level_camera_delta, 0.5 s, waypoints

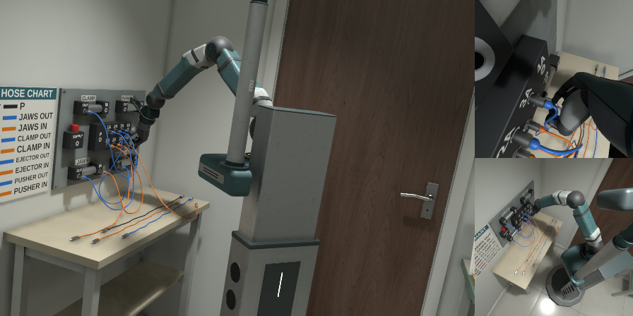R -407 365 1928, -63 72 -29, 32 58 75, 0, tips 16 36 106, 19 56 108, 7 45 63. Base. Camera 602, 3 18 98, 99 -15 0

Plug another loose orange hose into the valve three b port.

R491499502501499500500t504516491i503484489m500500501 B500500500
